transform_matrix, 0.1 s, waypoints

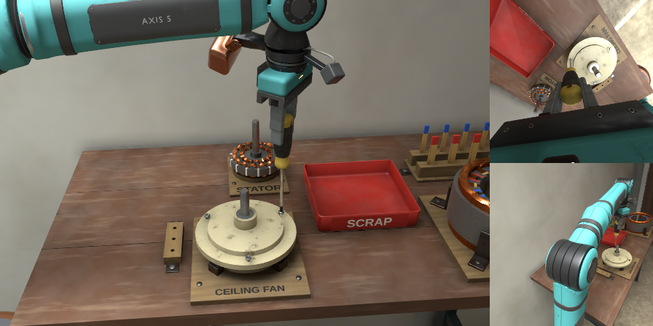R 672 329 231, -5 2 -100, -20 -98 0, 31. Camera 841 -394 639, -26 80 -53, 95 30 -3
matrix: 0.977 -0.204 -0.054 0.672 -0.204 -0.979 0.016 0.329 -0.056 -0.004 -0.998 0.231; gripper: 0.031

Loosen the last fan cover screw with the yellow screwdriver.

matrix: 0.698 -0.715 -0.043 0.672 -0.714 -0.699 0.037 0.329 -0.056 0.005 -0.998 0.234; gripper: 0.022
